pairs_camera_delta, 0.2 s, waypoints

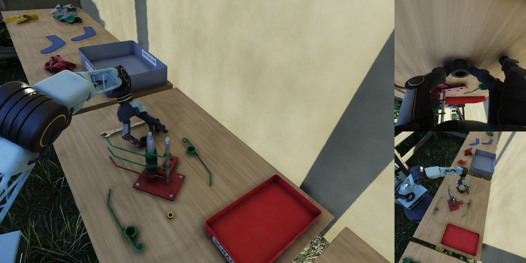R -231 33 1009, 32 87 37, 69 -48 54, 40, tips 0 -33 175, 30 95 176, 0 31 178, -30 94 176. Base. Camera 716, 9 -76 -64

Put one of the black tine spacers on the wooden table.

position x=+0 y=+0 z=-1 grip=+7 thumb thumb_x=+0 thumb_y=-6 thumb_z=+0 index index_x=+0 index_y=+6 index_z=-3 middle middle_x=+0 middle_y=+5 middle_z=+0 ring ring_x=+0 ring_y=+6 ring_z=-3 | base forward=+0 left=+0 turn_left=+0.0
